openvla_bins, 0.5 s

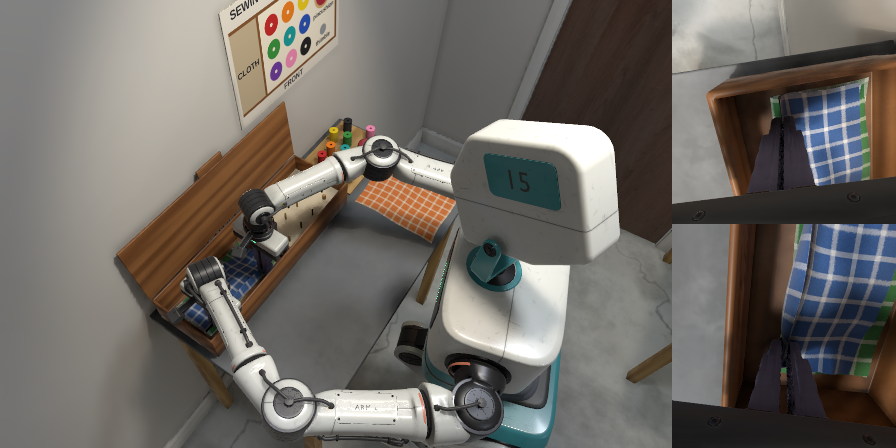R -183 107 1238, -6 55 83, -83 -49 27, 7. L -286 227 1148, -14 50 85, -82 -54 18, 2. Base. Camera 1107, 1 -58 -81

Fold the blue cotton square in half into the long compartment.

133 122 132 128 128 128 17 128 128 128 128 128 128 7 128 128 128
